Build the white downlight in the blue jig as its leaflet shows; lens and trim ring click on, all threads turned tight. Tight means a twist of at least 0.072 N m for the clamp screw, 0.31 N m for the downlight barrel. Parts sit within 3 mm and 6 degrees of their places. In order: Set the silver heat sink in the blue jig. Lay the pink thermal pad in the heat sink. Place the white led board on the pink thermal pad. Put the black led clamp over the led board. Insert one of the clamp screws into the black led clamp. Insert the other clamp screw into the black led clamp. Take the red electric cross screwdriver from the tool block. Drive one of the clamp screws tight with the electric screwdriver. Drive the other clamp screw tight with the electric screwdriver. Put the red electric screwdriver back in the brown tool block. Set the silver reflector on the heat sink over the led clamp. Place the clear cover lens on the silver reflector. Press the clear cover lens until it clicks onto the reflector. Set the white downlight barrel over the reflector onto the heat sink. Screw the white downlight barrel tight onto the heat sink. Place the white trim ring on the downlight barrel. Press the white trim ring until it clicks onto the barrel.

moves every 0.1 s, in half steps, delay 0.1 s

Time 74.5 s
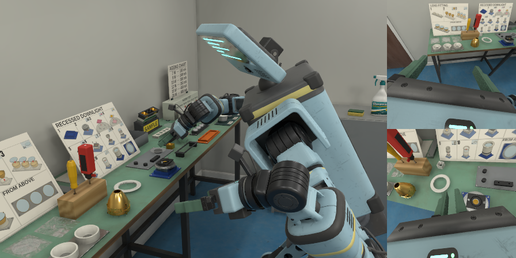C517 R457626598423564501502500600016e537601664 L495596420420537547557521579110e588633410

L505500504502504501500e552450495
Le554444496
L502500501e547442496
L500498500e545440497
L499498497500498500500e538438498
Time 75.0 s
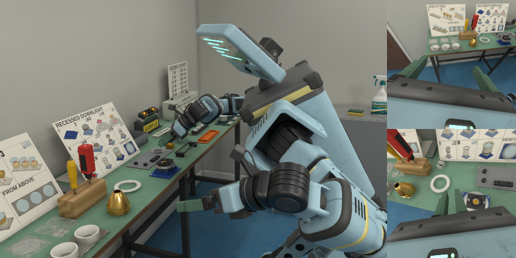C517 R457626598423564501502500600016e536601664 L496596421421537550559521578110e602619409

L498498495500496500500e535434499
L498500495500496500500e532434500
L496500494501496498500e526442500
L496500494501496498500e515452500
Re502494501 L496500494500496500500e513458501
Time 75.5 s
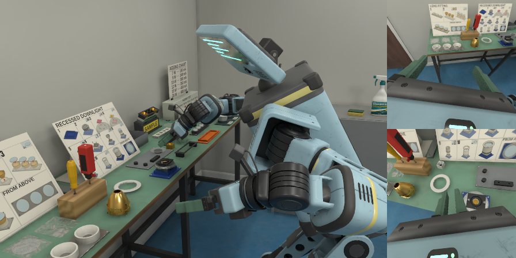C517 R457626598423564501502500600016e536601664 L496595420420537548557520579110e610602408

L496502494500496500500e510468502
L498500495e508476501
L499498497500498500500e502490501
Le502496501
R500502500
